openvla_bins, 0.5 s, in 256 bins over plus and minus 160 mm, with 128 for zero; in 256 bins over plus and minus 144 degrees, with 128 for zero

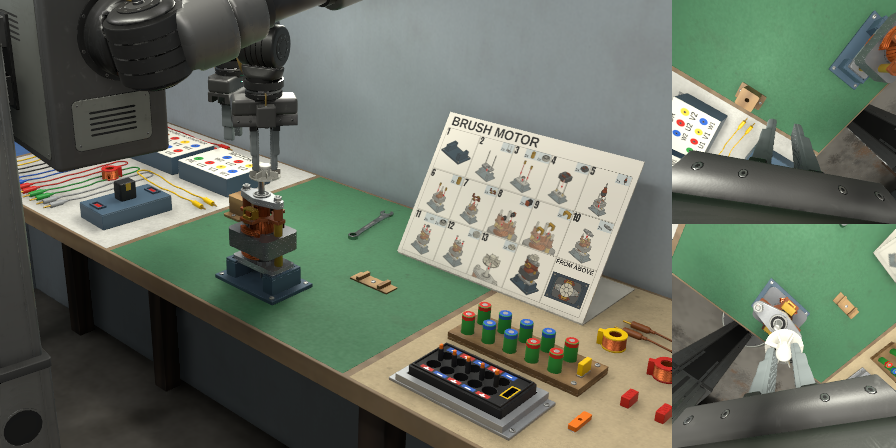R -125 -108 1631, -2 92 40, 99 -5 16, 20. L -207 -186 1875, -1 92 39, -38 36 -85, 22. Base. Camera 1678, 1 -92 -40

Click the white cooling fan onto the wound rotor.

125 129 131 128 128 128 25 128 128 128 128 128 128 52 128 128 128
